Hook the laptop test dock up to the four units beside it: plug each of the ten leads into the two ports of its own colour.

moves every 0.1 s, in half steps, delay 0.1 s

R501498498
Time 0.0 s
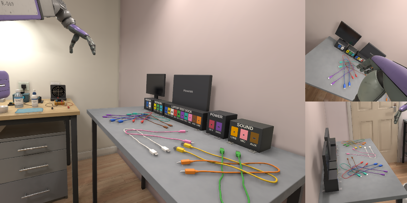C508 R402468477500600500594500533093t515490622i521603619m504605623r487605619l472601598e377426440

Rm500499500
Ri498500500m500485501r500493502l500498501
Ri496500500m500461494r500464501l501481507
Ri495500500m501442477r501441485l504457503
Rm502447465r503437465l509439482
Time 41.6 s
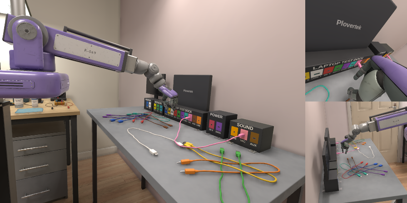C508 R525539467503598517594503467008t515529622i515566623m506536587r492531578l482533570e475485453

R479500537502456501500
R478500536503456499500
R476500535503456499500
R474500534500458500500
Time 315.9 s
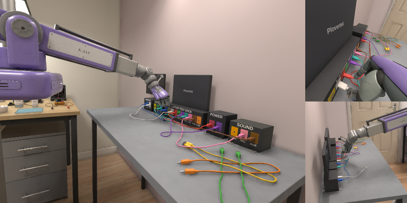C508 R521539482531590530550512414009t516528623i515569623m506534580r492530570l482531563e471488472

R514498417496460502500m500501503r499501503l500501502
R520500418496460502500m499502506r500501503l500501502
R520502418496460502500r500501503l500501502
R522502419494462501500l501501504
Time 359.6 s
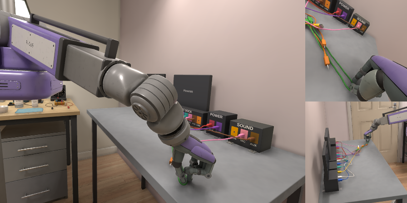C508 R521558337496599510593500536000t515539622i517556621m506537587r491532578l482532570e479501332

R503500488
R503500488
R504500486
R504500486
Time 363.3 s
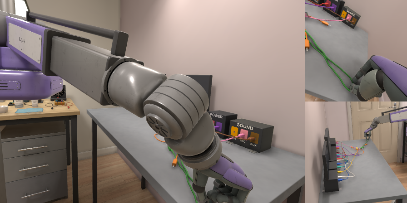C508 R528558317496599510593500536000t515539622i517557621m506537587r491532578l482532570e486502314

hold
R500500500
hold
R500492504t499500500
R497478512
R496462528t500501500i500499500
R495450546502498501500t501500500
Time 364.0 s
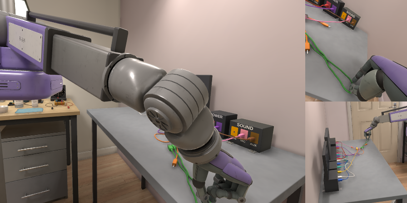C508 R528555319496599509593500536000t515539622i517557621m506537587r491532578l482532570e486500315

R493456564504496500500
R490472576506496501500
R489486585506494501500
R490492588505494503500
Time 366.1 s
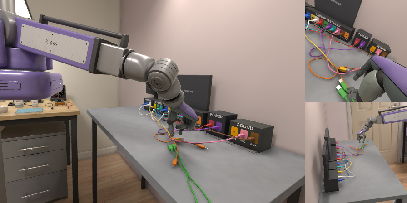C508 R521545381488597521588500548005t515530622i516565622m506537587r491532578l482532570e482491361

R497522505510510487500
R496530507512512484500
R497534505511512486500
R498530503507508488500
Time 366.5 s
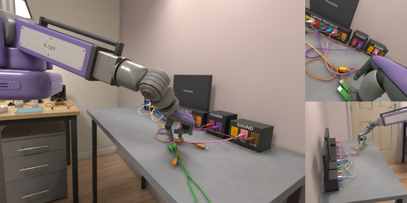C508 R521549382498596528590489542005t515530622i516565622m506537587r491532578l482532570e477496361

R498526503504506493500
R499518502
R499514502
hold
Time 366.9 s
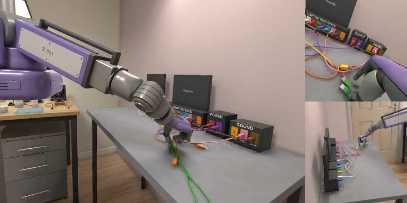C508 R521554383503595531591485538005t516531622i516565622m506537587r491532578l482532570e474503361

R497506501
R494504499t499497501
R488504497t499496501
R483502497t498494502
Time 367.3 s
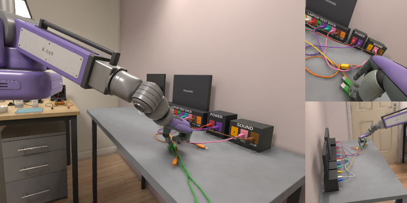C508 R520555383503595531591485538001t516535620i516565622m506537587r491532578l482532570e473503361

R482502496t498492502
R483502497t498491503
R488502497t498490503
R492496497t497490503
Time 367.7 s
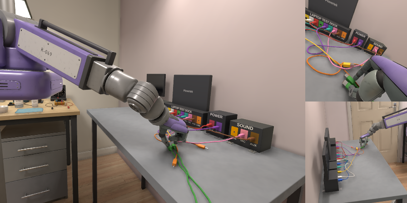C508 R517555382503595531591485538005t516531622i516565622m506537587r491532578l482532570e470503361

R499486497t500499500
R508476495497502505500t501504499
R517472492494506510500
R522476490490508515500
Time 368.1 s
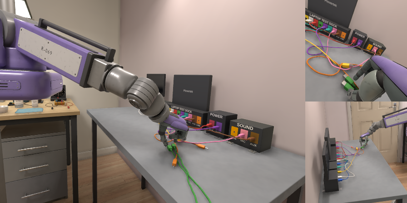C508 R518552381501596529592487538008t515528623i516565622m506537587r491532578l482532570e470501361

R524484489489508514500
R520490491491506511500
R513494494495506508500
R507496497497504505500
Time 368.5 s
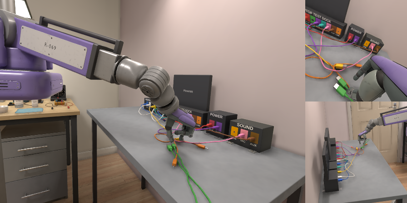C508 R522549379494597524594498533006t515530622i516565622m506537587r491532578l482532570e477495362

hold
hold
R498500499
hold
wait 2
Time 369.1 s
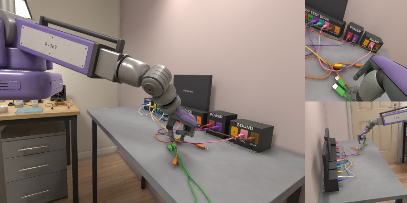C508 R522549379492597523595500532006t515530622i516565622m506537587r491532578l482532570e478494363

R499500502
hold
R499500502
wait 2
R500504512502500501500
R501508524
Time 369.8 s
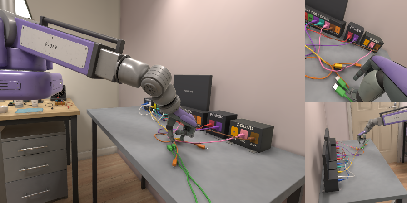C508 R522549379492597523595500532006t515530622i516565622m506537587r491532578l482532570e478494363

R501514536503498502500
R501516540502498504500
R501518536502500504500
R500520531503500502500
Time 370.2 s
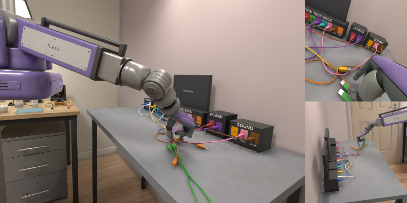C508 R522552385491597524594501533006t515530622i516565622m506537587r491532578l482532570e479496367

R499520521
R500520512
R500516507
R501514503
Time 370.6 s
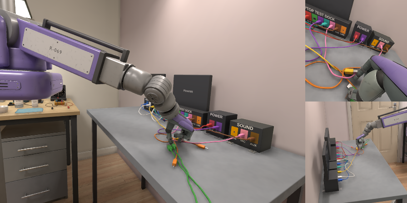C508 R522556390490596525594501533006t515530622i516565622m506537587r491532578l482532570e480500370

R499514502
R498512499i500505501
R496512495500502500500t500505499i500499500m500499499r500499498l501500499
R492506490500504500500t500507498i501496500m500498496r500499496l501500497
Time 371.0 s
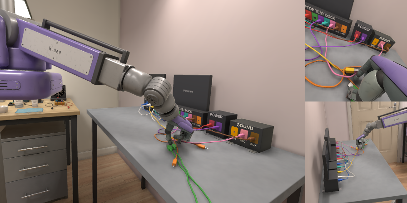C508 R522557390489596525594502533006t516530622i516566622m506537587r491532578l482532570e480501370

R486500484500506500500t499497500i499500500m500500501r500499500l500501501
R487498480i499502500r500500501
R494498480500506500500t499493501l500501502
R502500482500508500500t499494501
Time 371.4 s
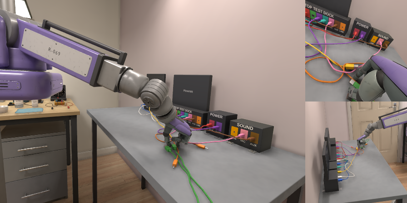C508 R520558387490596526595502530005t515531621i515566623m506536586r491531578l481532570e477502369

R506500487500508500500t499497501
R505500492500506500500
hold
hold
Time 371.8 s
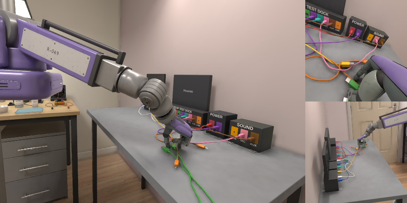C508 R521558384491596526597502525011t516526622i515567623m506536587r491531578l481532570e477502367

hold
R499500497494506499500t498500500
R498500496488512500500t499503499i500501500
R498498496491510499500t499506500i500498500
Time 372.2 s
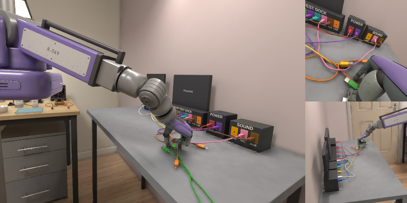C508 R521558384492597524598502522010t516527622i515567623m506536587r491531578l481532570e476501368

hold
Rt500505500
Rt500505500i500497500
Rt500505500i501496500
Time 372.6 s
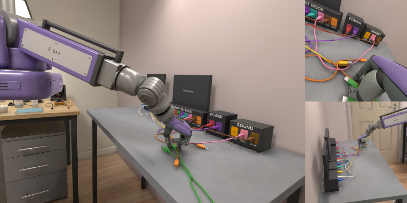C508 R521558383493597522598503519004t515532622i515565623m506536587r491531578l481532570e475500370

Ri501495500
Rt500499499i501495499
Rt500501499i500499500
Rt501508497i501494499m500499498r500500499l501500500
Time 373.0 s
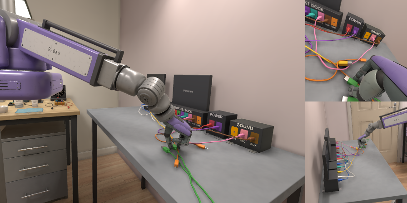C508 R521558383493597522598503519000t515534622i516561622m506536587r491531578l481532570e475500370

Rt502515495i502488497m500498496r500499496l501499497
Rt502518493i502483495m500498496l502499496
Rm500498496r500499496
Rm500498496r500499496l502500496
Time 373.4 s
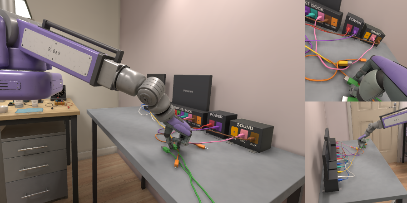C508 R521558383493597522598503519000t515536621i516561622m506535584r492530575l482532567e475500370

Rm500498496r500499496l501499496
Ri503484495m501499496r500499496
Rm501499496r500499496l501499496
Rm500499496r500499496l501500496
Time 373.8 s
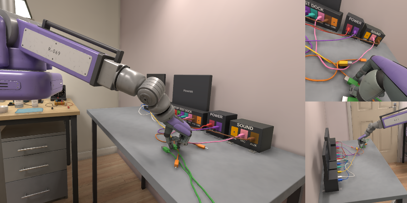C508 R521558383493597522598503519000t515537621i516561622m507533579r492529571l483531563e475500370

R500494500m500499496r500499496
R501482498500502500500m500499496r500499496l500500498
R513476491498510499500t502517494m500499496r500500496l500500498
R529476480497520498500
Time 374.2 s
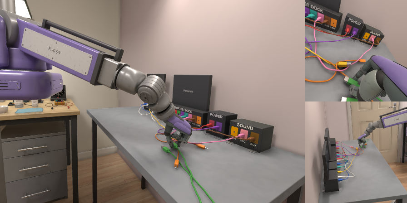C508 R521556383493597522598503518000t515537621i517560622m507532574r492528567l483530558e475499370

R544484471497528498500m500500497r500500497
R548494469496532500500
R548498469496532500500
R543500473495530497500m500501498r500501498
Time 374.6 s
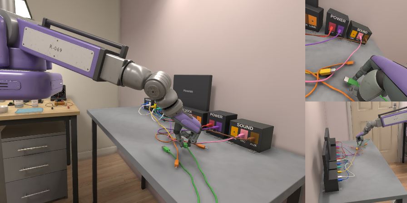C508 R530553377498598520600503498000t514537622i517561622m507531571r492528565l483530557e479497370

R537502478495526497500
R527502484497520498500
R516500489498512499500
R506498494
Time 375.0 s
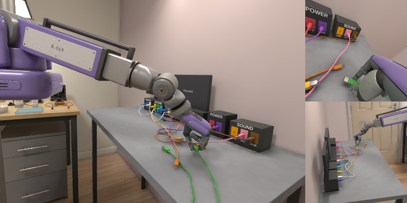C508 R537554373502598518598501482000t514537622i517561622m507532569r492529565l483531557e484497371

R501498498
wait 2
R501506498502498501500
R502512497
R503516495503496502500
